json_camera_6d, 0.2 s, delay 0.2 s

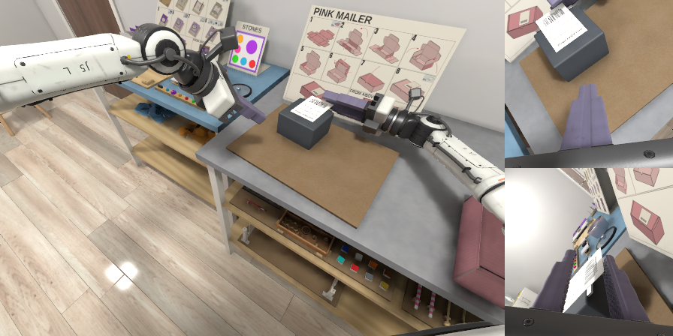R 222 -199 665, -78 -44 44, 34 30 89, 38. L 15 -121 535, 59 21 78, 35 80 -48, 0. Base. Head -9 49. Camera 1265, 0 -66 -75
{"right": {"position": [0.222, -0.199, 0.665], "rotation": [0.524, -0.848, 0.084, 0.340, 0.298, 0.892], "gripper": 0.038}, "left": {"position": [0.015, -0.121, 0.535], "rotation": [0.727, -0.559, -0.400, 0.350, 0.802, -0.485], "gripper": 0.000}, "base": [0.000, 0.000, 0.000], "head": [-0.149, 0.850]}

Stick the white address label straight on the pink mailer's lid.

{"right": {"position": [0.221, -0.199, 0.665], "rotation": [0.524, -0.848, 0.084, 0.339, 0.298, 0.892], "gripper": 0.000}, "left": {"position": [0.015, -0.121, 0.535], "rotation": [0.727, -0.559, -0.399, 0.350, 0.802, -0.485], "gripper": 0.000}, "base": [0.000, 0.000, 0.000], "head": [-0.149, 0.850]}
